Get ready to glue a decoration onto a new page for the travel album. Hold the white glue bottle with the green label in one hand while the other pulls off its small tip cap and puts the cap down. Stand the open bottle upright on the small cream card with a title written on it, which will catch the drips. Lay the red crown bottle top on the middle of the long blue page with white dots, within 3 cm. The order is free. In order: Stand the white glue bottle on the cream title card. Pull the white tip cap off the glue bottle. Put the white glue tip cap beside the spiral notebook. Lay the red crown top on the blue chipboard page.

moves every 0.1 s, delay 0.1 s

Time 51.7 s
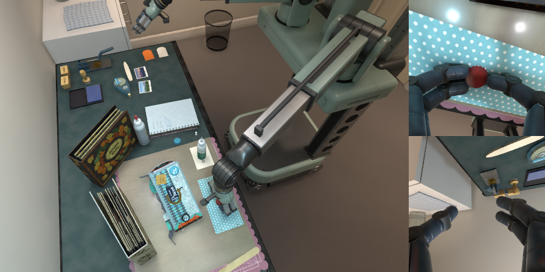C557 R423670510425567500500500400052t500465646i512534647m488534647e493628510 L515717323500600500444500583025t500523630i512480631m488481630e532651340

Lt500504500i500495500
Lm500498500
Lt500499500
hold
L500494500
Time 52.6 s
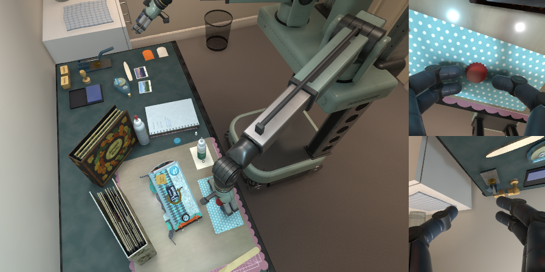C557 R423670510425567500500500400052t500465646i512534647m488534647e493628510 L516712323500600500444500583036t500527630i512474631m488474631e533645341

L517441517
L517447517
L514458514
L509475508
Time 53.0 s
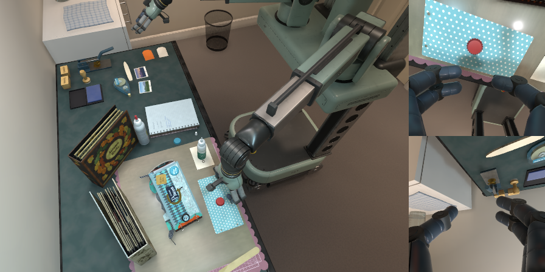C557 R423670510425567500500500400052t500465646i512534647m488534647e493628510 L521694329500600500444500583036t500527630i512474631m488474631e539630347

L504487504
hold
hold
hold
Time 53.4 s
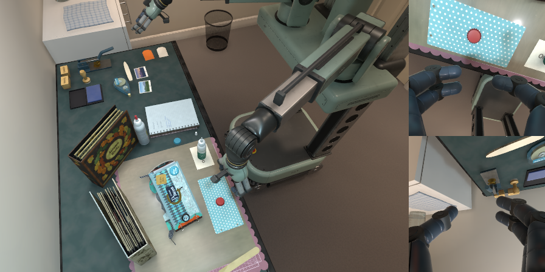C557 R423670510425567500500500400052t500465646i512534647m488534647e493628510 L522689330500600500444500583036t500527630i512474631m488474631e540628348

hold
hold
hold
hold
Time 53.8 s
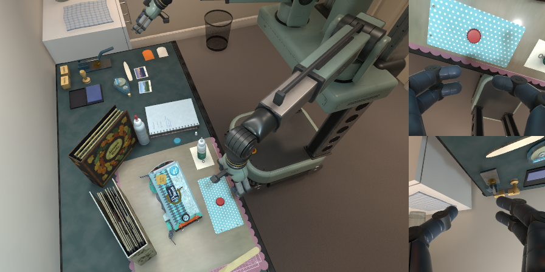C557 R423670510425567500500500400052t500465646i512534647m488534647e493628510 L522689330500600500444500583036t500527630i512474631m488474631e540628348

hold
hold
hold
hold
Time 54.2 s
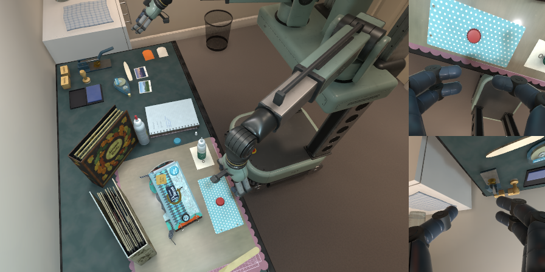C557 R423670510425567500500500400052t500465646i512534647m488534647e493628510 L522689330500600500444500583036t500527630i512474631m488474631e540628348

done
